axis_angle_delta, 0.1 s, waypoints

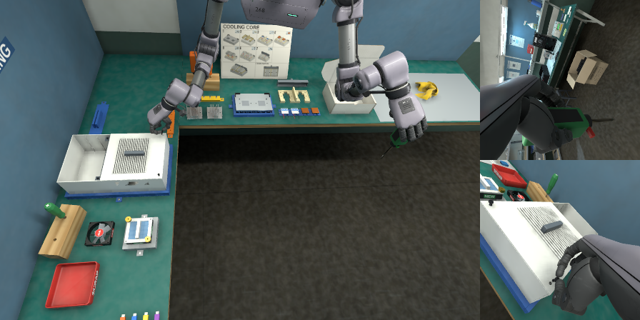R 405 -408 157, 0 0 -100, 57 -82 0, 0, tips 14 35 110, 21 52 109, 5 45 66, -12 42 58, -28 40 53. L 452 469 459, -15 55 -82, -97 -25 0, 35, tips 15 -22 124, 23 -72 126, 5 -72 125, -13 -72 121, -32 -68 109. Base. Camera 1070 -18 1067, -55 -2 -84, -16 98 8

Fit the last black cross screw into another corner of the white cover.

right position: 0.1 0.1 -0.7; thumb: 0.1 0.5 -0.2; index: 0.0 -0.3 -0.2; middle: 0.0 -0.1 0.1; ring: 0.0 -0.1 0.0; little: 0.0 -0.1 0.1
left position: 0.0 0.0 0.1; rotation: 1.00 -0.01 0.02 0.1; gripper: 2.0; thumb: 0.6 -5.2 -2.8; index: -0.2 3.0 -1.1; middle: 0.0 1.8 -0.7; ring: 0.0 0.7 -0.1; little: -0.4 0.2 0.0
base: 0.0 0.0 0.0
